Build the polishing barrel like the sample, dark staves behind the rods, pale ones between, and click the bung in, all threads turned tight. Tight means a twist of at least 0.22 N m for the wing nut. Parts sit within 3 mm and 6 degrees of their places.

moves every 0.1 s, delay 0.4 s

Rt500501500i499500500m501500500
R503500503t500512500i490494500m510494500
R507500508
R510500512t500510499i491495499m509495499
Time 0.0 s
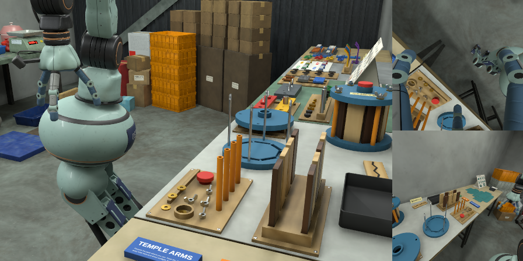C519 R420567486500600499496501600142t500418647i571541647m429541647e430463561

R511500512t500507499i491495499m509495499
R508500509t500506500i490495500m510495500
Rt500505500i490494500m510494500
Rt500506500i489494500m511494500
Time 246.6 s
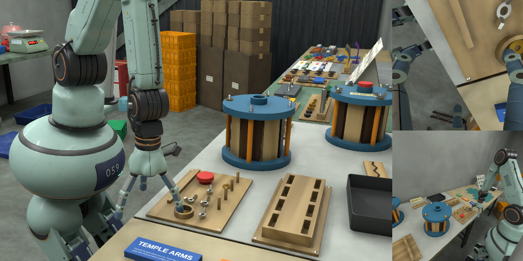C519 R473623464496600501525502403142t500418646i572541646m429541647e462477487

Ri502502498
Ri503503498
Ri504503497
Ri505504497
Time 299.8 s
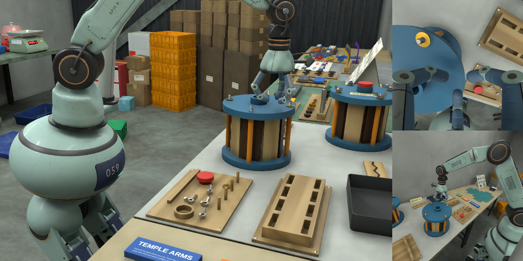C519 R553576524501600501463501407033t500476632i521512632m479512633e475475523

R463527463500472501500
R469539469500477501500
R477551477500483501500
R485556486500489500500
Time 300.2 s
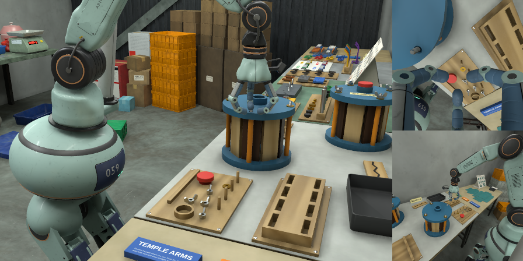C519 R534580505500600501510501400033t500476632i521512632m479512633e464468517

R492554493499494500500
R496548497
R499535499
R500521500
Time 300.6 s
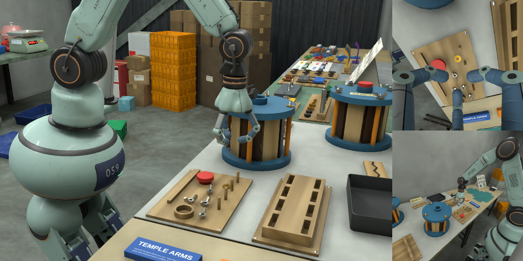C519 R524600495499600501535501406033t500476632i521512632m479512633e469473511

R500509500
hold
hold
hold
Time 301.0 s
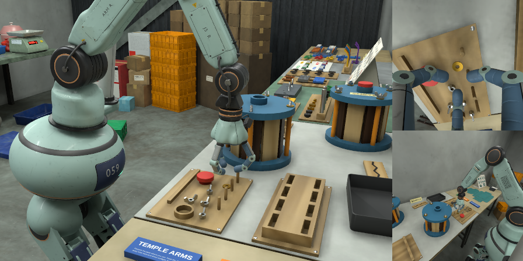C519 R523616494499600500537501407033t500476632i521512632m479512633e479481507

R501505500500499499500
R501512501
R501518500
R501521500
R500518500
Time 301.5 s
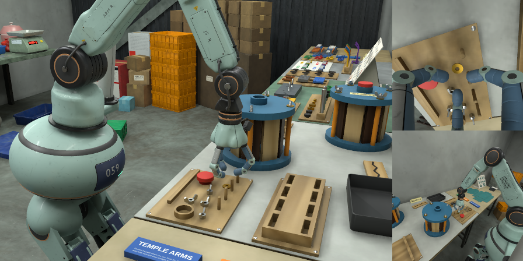C519 R523617494500600500537500407033t500476632i521512632m479512633e480481507

R499512500
R500505500
hold
hold
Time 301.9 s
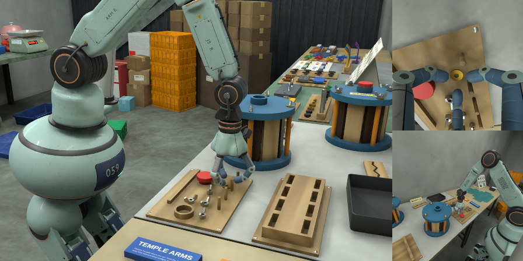C519 R523625494500600500538500407033t500476632i521512632m479512633e485486506

Rt500505500i496498500m504498500
hold
Rt500505500m504498500
Rt500503500i496498500m504498500
Rt500503501i497498501m504498501
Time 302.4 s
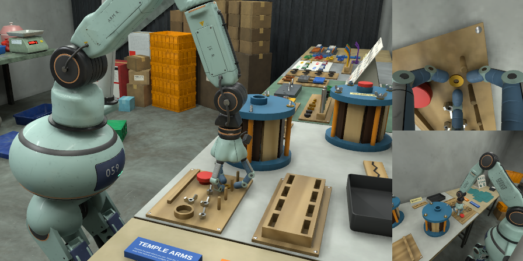C519 R523627494500600500538500407032t500476632i521512632m479512632e485487505

Ri497498501m504498501
Rt500498500i496497500m499500500
Ri496497500
Rt500501499i499499499m502498499
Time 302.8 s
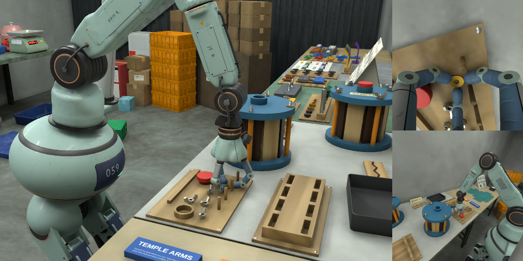C519 R523627494500600500538500407022t500481632i517510632m484510632e485487505

Rt500505498i498499498m506497497
Rt500506498
Ri497498498m505496497
R500501500
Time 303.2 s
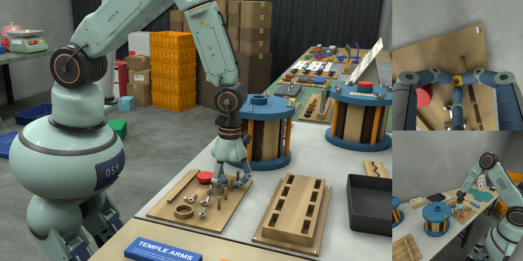C519 R523627494500600500538500407019t500481632i512507633m485509632e485487505

Ri496496497m506495496
Rt500505497i495496496m507494495
hold
R500497500
R500492500
R500485500
R501479502
